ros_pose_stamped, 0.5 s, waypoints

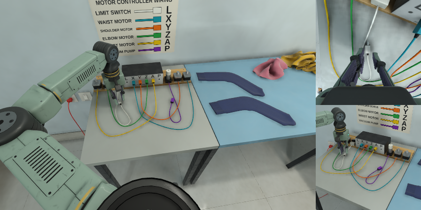R 771 102 46, 0 -1 -100, 30 -95 1, 23. Camera 233 -11 585, 65 -9 -75, -14 -99 0
pose: {position: {x: 0.7711, y: 0.1023, z: 0.0456}, orientation: {x: 0.988, y: 0.152, z: 0.001, w: 0.003}}
gripper: {position: 0.0231}

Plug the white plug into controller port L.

pose: {position: {x: 0.7709, y: 0.1040, z: 0.0215}, orientation: {x: 0.988, y: 0.152, z: 0.000, w: 0.002}}
